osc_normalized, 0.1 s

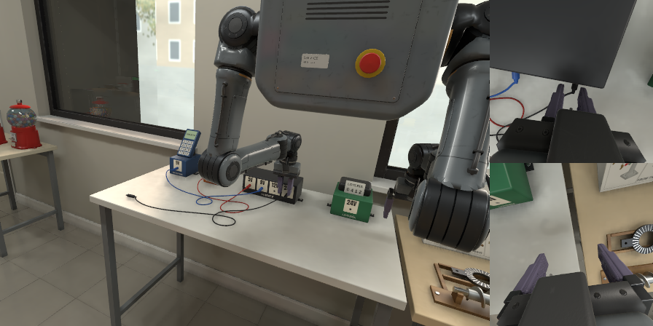R 246 -237 915, 21 0 -98, 0 -100 0, 94. L 353 167 865, 9 0 -100, 1 -100 0, 28. Base. Camera -631 -61 1284, 88 37 -30, 40 -91 7

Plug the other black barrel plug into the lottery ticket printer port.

[0.000, 0.000, 0.000, 0.000, 0.000, 0.000, -1.00, -0.032, 0.122, 0.002, 0.000, -0.001, 0.086, 0.41, 0.000, 0.000, 0.000]
